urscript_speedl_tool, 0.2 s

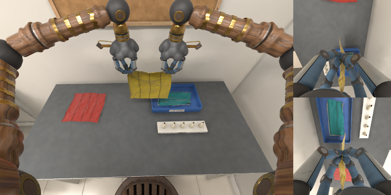R 122 452 535, 0 100 7, -71 5 -70, 4, tips 0 -13 177, 12 1 177, 2 10 176, -11 -3 176. L -101 451 536, 0 100 6, -70 -5 71, 0, tips 0 4 178, 13 -1 177, -1 -13 177, -13 0 178. Base. Head 0 52. Camera 1641, 0 79 61, 100 0 0

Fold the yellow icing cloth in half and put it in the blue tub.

speedl(in_tool([0.002, 0.002, -0.001, 0.00, 0.00, 0.00]), a=5) # right
rq_move(255) # right
set_thumb([0.000, 0.000, 0.000]) # right
set_index([0.000, 0.000, 0.000]) # right
set_middle([0.000, 0.000, 0.000]) # right
set_ring([0.000, 0.000, 0.000]) # right
speedl(in_tool([0.002, -0.002, -0.002, 0.00, 0.00, 0.00]), a=5) # left
rq_move(255) # left
set_thumb([0.000, 0.000, 0.000]) # left
set_index([0.000, 0.000, 0.000]) # left
set_middle([0.000, 0.000, 0.000]) # left
set_ring([0.000, 0.000, 0.000]) # left
set_base([0.000, 0.000, 0.00])
set_head([0.00, 0.00])
